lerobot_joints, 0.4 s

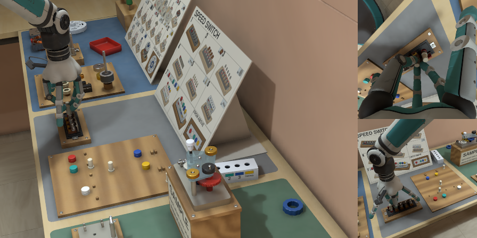R joints -45 55 76 0 49 50, 511 458 866, 0 0 -100, 100 -8 0, 10, tips 0 -12 147, 107 -34 134, 8 10 147, -9 11 146, -102 -33 138. Torso joints 720. Camera 335 -1027 1642, 28 82 -50, 93 -35 -6
{"j1.pos": -45.4, "j2.pos": 54.9, "j3.pos": 76.5, "j4.pos": -0.1, "j5.pos": 48.6, "j6.pos": 50.1, "grip.pos": 6, "thumb_x.pos": 0.0, "thumb_y.pos": -12.5, "thumb_z.pos": 146.7, "index_x.pos": 107.3, "index_y.pos": -34.4, "index_z.pos": 134.4, "middle_x.pos": 7.8, "middle_y.pos": 10.0, "middle_z.pos": 147.1, "ring_x.pos": -8.6, "ring_y.pos": 11.2, "ring_z.pos": 146.5, "little_x.pos": -101.7, "little_y.pos": -32.8, "little_z.pos": 138.4, "t1.pos": 719.6}

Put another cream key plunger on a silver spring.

{"j1.pos": -45.5, "j2.pos": 54.9, "j3.pos": 76.6, "j4.pos": -0.1, "j5.pos": 48.5, "j6.pos": 50.2, "grip.pos": 10, "thumb_x.pos": 0.0, "thumb_y.pos": -15.9, "thumb_z.pos": 146.7, "index_x.pos": 107.0, "index_y.pos": -34.2, "index_z.pos": 134.6, "middle_x.pos": 9.9, "middle_y.pos": 13.2, "middle_z.pos": 147.1, "ring_x.pos": -11.0, "ring_y.pos": 14.3, "ring_z.pos": 146.4, "little_x.pos": -101.7, "little_y.pos": -32.7, "little_z.pos": 138.5, "t1.pos": 719.6}
